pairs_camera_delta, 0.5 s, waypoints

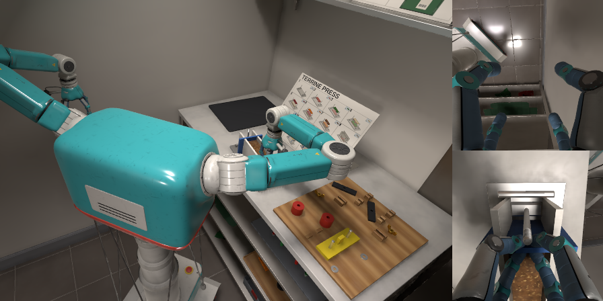R 178 40 1142, -7 80 60, -91 -29 28, 10, tips 0 -12 123, 12 0 123, 0 12 124, -12 0 123. L -641 -165 1177, -7 78 62, -95 -23 19, 89, tips 0 51 123, 51 0 123, 0 -51 123, -51 0 123. Base. Camera 831, 6 -78 -62

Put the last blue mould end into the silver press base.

R: position x=+0 y=+1 z=+0 rotation rx=+0.1 ry=+0.0 rz=+0.0 grip=+9 thumb thumb_x=+0 thumb_y=-5 thumb_z=+0 index index_x=+5 index_y=+0 index_z=+0 middle middle_x=+0 middle_y=+5 middle_z=+0 ring ring_x=-5 ring_y=+0 ring_z=+0 | L: position x=+0 y=+0 z=+0 rotation rx=+0.0 ry=-0.3 rz=-0.3 grip=+1 thumb thumb_x=+0 thumb_y=+0 thumb_z=+0 index index_x=+1 index_y=+0 index_z=+0 middle middle_x=+0 middle_y=+0 middle_z=+0 ring ring_x=+0 ring_y=+0 ring_z=+0 | base forward=-1 left=+0 turn_left=+0.0
